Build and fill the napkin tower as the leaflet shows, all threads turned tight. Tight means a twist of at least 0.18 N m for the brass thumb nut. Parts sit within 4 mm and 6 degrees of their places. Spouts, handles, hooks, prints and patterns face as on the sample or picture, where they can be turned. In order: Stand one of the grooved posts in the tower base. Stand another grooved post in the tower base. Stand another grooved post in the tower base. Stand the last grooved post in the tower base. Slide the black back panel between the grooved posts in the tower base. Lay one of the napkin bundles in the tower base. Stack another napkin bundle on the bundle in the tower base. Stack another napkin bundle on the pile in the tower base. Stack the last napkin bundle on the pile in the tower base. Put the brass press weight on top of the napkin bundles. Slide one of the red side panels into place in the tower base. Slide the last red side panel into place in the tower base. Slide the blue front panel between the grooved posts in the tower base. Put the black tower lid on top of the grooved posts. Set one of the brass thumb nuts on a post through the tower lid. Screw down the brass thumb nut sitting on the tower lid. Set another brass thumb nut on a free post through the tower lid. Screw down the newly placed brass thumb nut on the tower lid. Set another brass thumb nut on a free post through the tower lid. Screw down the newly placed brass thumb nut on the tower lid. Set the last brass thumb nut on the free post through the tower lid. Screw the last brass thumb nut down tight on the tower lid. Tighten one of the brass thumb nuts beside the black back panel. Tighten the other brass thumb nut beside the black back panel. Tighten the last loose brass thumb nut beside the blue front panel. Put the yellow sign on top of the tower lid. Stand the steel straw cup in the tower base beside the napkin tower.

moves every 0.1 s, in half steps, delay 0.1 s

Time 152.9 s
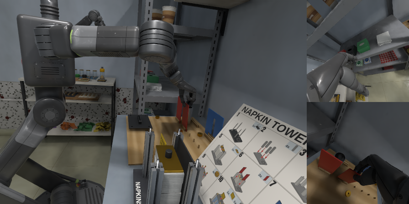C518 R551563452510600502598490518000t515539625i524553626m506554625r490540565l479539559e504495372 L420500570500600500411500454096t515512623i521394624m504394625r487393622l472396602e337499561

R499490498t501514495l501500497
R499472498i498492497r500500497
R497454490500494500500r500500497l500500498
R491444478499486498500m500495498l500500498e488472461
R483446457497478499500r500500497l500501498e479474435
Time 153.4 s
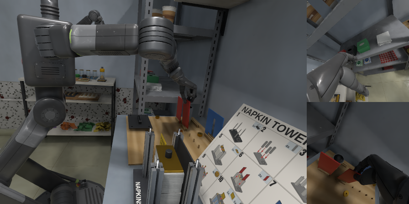C518 R550557451510600502597490521000t515540625i524553626m506555625r490540561l479540555e503493371 L420500570500600500411500454096t515512623i521394624m504394625r487393622l472396602e337499561

R473452433497468499500e467480411
R466462418497464499500r500501497l500501498e455492391
R464462413499462498500e445498389
R464464413497462499500
R466464414497462499500r499501499l500501498
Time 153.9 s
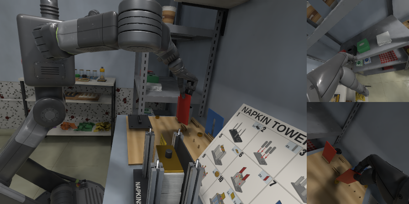C518 R542545431511599503585489551000t515540624i524553626m506555625r490541558l478541552e491489342 L420500570500600500411500454096t515512623i521394624m504394625r487393622l472396602e337499561

R467464416497460499500
R465464417497460499500
R465464415497460499500m499494497r500501499
R467464416497462499500
R467464416496462500500
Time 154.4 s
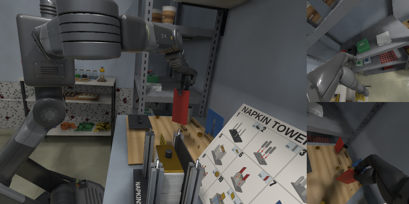C518 R533535409511599505563489577000t515540624i524553626m506555625r490542556l478542551e472496322 L420500570500600500411500454096t515512623i521394624m504394625r487393622l472396602e337499561

R467464416496462500500
R467464416496460500500
R467464416496460500500
R467464416496460500500
R466464414496460500500e467530487
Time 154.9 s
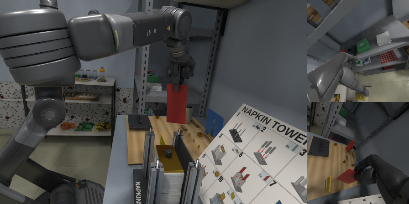C518 R524526388511599506533491594000t515540624i524553626m506555625r490542556l478542551e458504314 L420500569500600500411500454096t515512623i521394624m504394625r487393622l472396602e337499561

R467464416496462500500
R469464415496462500500
R469464415496462500500t503513496r500501500
R469464419496462500500
R474476430496466500500
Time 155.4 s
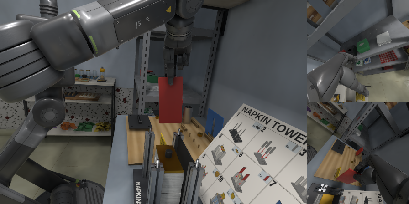C518 R515517366511599508500492600000t515540625i524553626m506555625r490543556l478542551e453509312 L420500569500600500411500453096t515512623i521394624m504394625r487393622l472396602e337499561

R483494453496474502500
R492506475495484503500
hold
R502500499498498501500
hold
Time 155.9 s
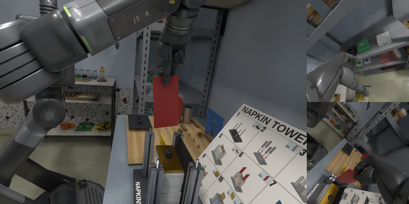C518 R512517359509599507487494599000t515540625i524553626m506555625r490543556l478542551e453509312 L420500569500600500411500453096t515512623i521394624m504394625r487393622l472396602e337499561

hold
hold
hold
R504500503
R504500504
hold
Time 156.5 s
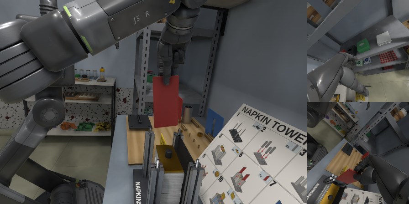C518 R512517359509599507487494599000t515540625i524553626m506555625r490543556l478542551e453509312 L420500569500600500411500454096t515512623i521394624m504394625r487393622l472396602e337499561

hold
hold
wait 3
R504502503501506502500
R504508503501512502500
R504514503501514502500
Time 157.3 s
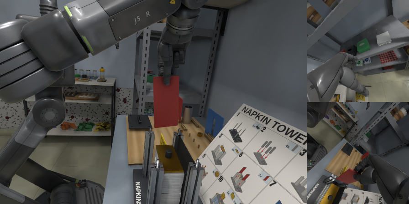C518 R513517359509599507488494599000t515540625i524553626m506555625r490543556l478542551e453509312 L420500569500600500411500453096t515512623i521394624m504394625r487393622l472396602e337499561

R503518501501510502500
R503520501
R501518502
R501514502
R501510502
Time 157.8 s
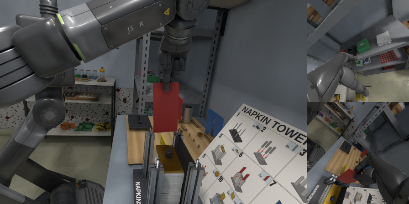C518 R513522359509599508495493600000t515540625i524553626m506555625r490543556l478542551e449511311 L420500569500600500411500454096t515512623i521394624m504394625r487393622l472396602e337499561

R501508502
R501506502499500503500
R505504502499500507500
R513504503498500510500
R518506505499500512500
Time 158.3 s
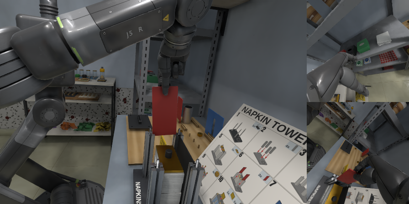C518 R513524359505600507496493600000t515540625i524553626m506555625r490543556l478542551e450510311 L420500569500600500411500453096t515512623i521394624m504394625r487393622l472396602e337499561

R516506505498500510500
R514508502499500507500
R512510501498500505500
hold
R504502503
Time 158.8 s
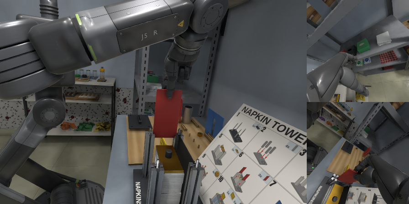C518 R516527360498600506496494600000t515540625i524553626m506555625r490543556l478542551e454507312 L420500569500600500411500453096t515512623i521394624m504394625r487393622l472396602e337499561

hold
hold
hold
R501518502
R501540502e490516498
R501558502
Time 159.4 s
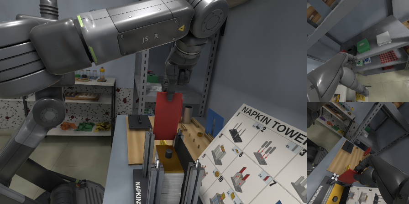C518 R516531360498600506496494600000t515540625i524553626m506555625r490543556l478542551e453508312 L420500569500600500411500454096t515512623i521394624m504394625r487393622l472396602e337499561

R503568501
R503574501
R501574502
R501572502
R500570500
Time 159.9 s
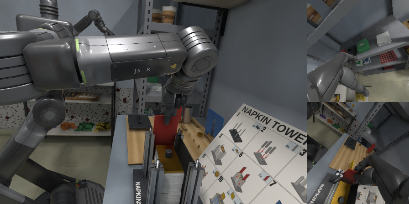C518 R516550360498600506496494600000t515540625i524553626m506555625r490543556l478542551e449510311 L420500569500600500411500453096t515512623i521394624m504394625r487393622l472396602e337499561

R503556501
R503544501
R503530501
R501520502
R501508502
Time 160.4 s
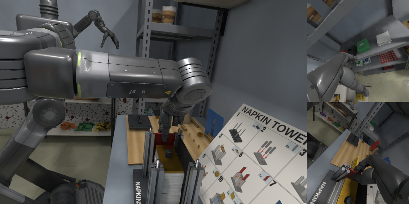C518 R516561360498600506496494600000t515540625i524553626m506555625r490543556l478542551e449510311 L420500569500600500411500454096t515512623i521394624m504394625r487393622l472396602e337499561

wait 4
Rt501507498i499496499m500497499
R501500502t499500500i500499500m500499500
Rt500499500i500501500m500501500
R503496501t500499500i500502500m500502500
R502478499t501498500i500504500m500503500e498510501
R501456502500502500500t501501500i500499500m500499500
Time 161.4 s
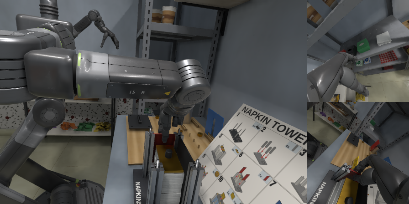C518 R516559360498600506496494600003t515537625i524555626m506557625r490543556l478542551e449511311 L420500569500600500411500454096t515512623i521394624m504394625r487393622l472396602e337499561

R502434508500508500500t500496500i500505500m500504500r500500501l500500501
R505426520500518500500t500492499i500511500m500509500r500498503l500498504
R516446555500528500500m500508500r500499503l500499503
R525478590500534500500i499505499m500504500r500498506l501498505
R531498612500536500500l501500503
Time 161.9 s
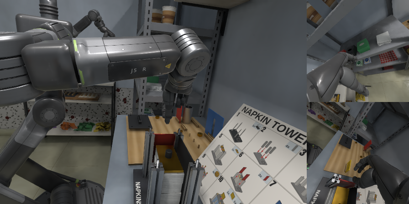C518 R519546370500600506514494599020t515530624i524565626m506565625r490541560l478540555e450509311 L420500569500600500411500454096t515512623i521394624m504394625r487393622l472396602e337499561

R531504616502538499500r500500504l500500503
R531504616502538499500r500500502l500500502
R530506615501538497500r500500502
R530506615501538497500
R530504615501536497500r500500502l501500501
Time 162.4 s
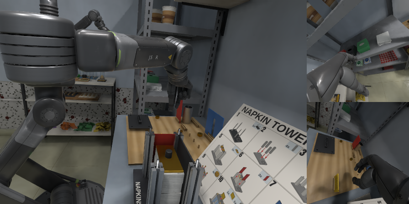C518 R526547399502600506546494589020t515529624i523564625m506565625r490541565l478540558e464501317 L420500569500600500411500453096t515512623i521394624m504394625r487393622l472396602e337499561

R530504615501536497500
R531506616501538497500e587452571
R530506615502538499500l500499501
R530504615501538497500
R530506615501538497500
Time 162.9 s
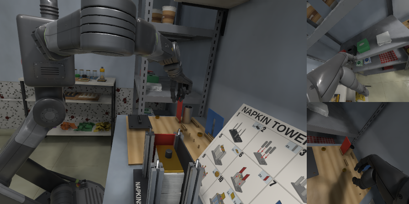C518 R534548428505600505572493569020t515529624i523564625m506565625r490541566l479539560e486490336 L420500570500600500411500453096t515512623i521394624m504394625r487393622l472396602e337499561

R532504614501538497500
R532504614501538497500
R529504613501538497500e554482632
R529504613501538497500e542484640
R528502611501538497500e531494643
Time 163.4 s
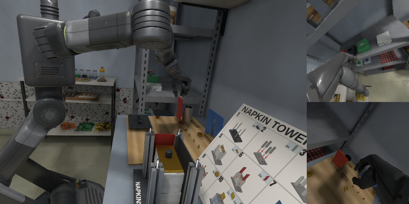C518 R541550458508600503590492542020t515529624i523564625m506565625r490541566l479539560e502485369 L420500570500600500411500453096t515512623i521394624m504394625r487393622l472396602e337499561

R527504609502536499500e518502640
R526506597502532499500
R518516563501524497500
R507526528501514497500
R504522503
